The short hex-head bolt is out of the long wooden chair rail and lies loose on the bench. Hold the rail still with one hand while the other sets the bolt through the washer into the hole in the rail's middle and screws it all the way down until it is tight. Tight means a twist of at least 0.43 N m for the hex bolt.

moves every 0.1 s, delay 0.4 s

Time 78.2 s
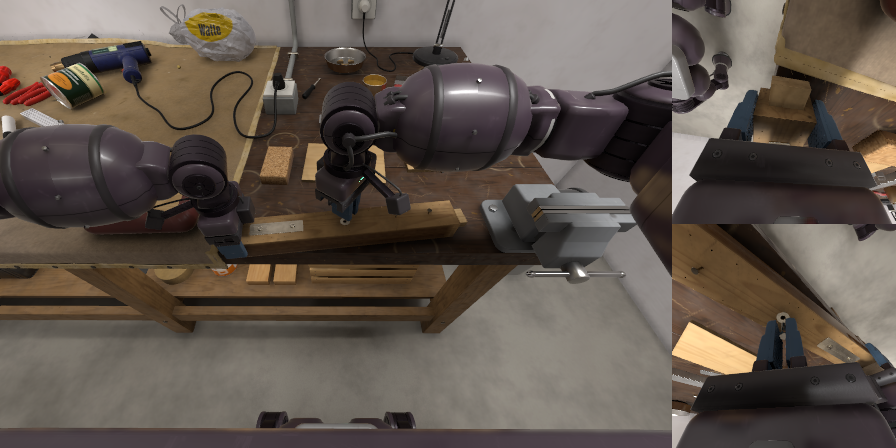C553 R505590327500600500442500419008e591540316 L453603321500600500488500599060e373544290

R501505501
R500505501
R499505500
R500504500
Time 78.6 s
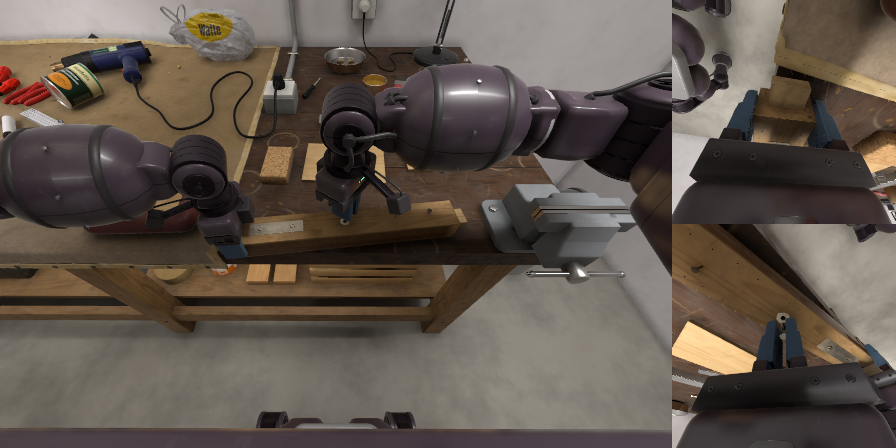C553 R505591327500600500442500418008e591540316 L453604321500600500488500599060e373544290

R500504500
R500504500
R500503500
hold
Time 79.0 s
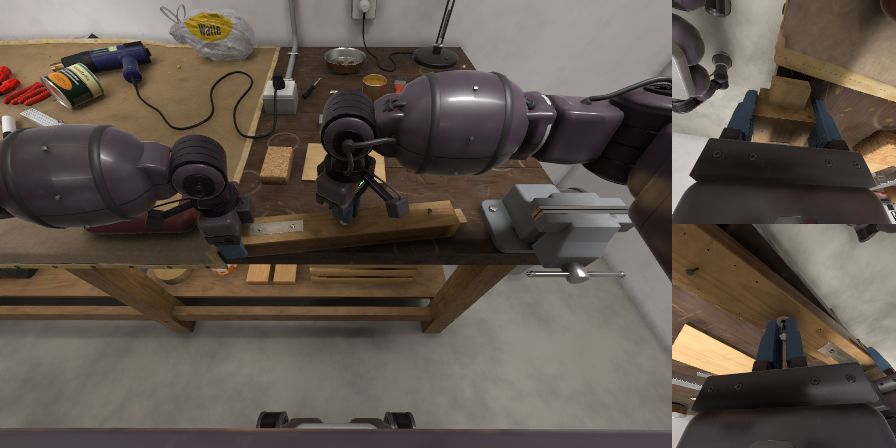C553 R505593327500600500442500418008e591542316 L453603321500600500488500599060e373544290

hold
hold
R500504500
R500507500
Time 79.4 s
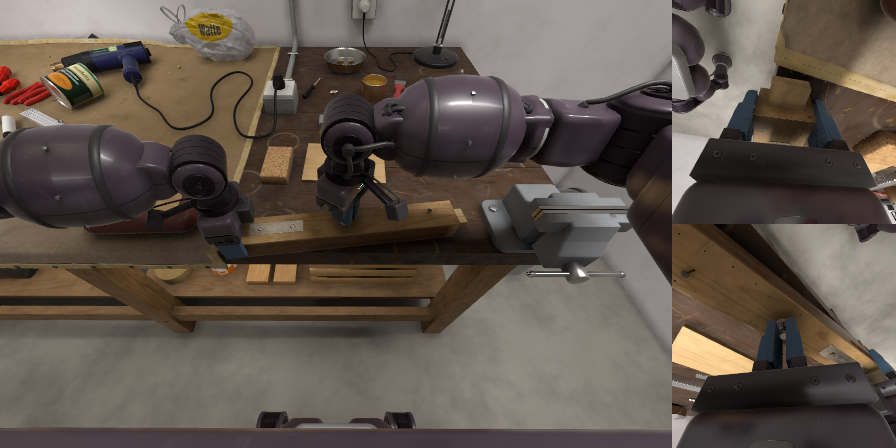C553 R505594327500600500442500418008e591542316 L453603321500600500488500599060e373544290

R500508500
R501505500
hold
R500501500
hold
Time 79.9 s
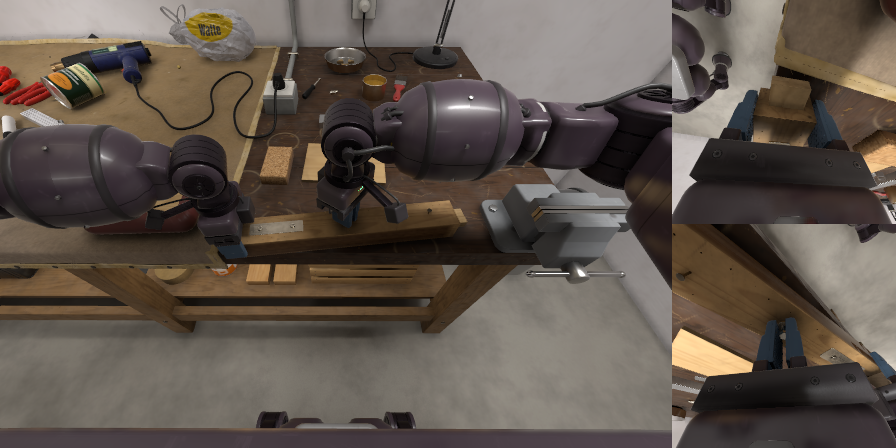C553 R505596327500600500442500418008e591543315 L453603321500600500488500599060e373544290

hold
R500500500500523500500
R500500500500545500500
R500500500500557500500
R500500500500558500500e499516495
R500500500500559500500
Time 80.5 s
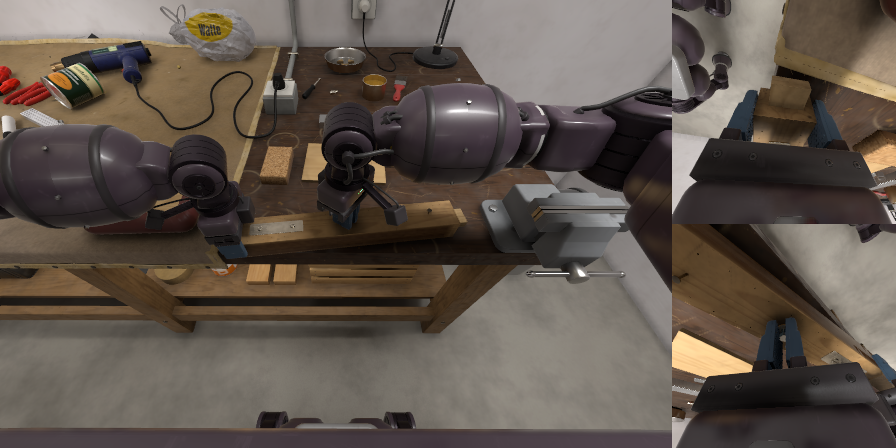C553 R505597327500600500442500418008e591544315 L453603321500600500488500599060e373544290

R500500500500560500500
R500500500500561500500
R500500501500561500500e498518493
R500500501500561500500
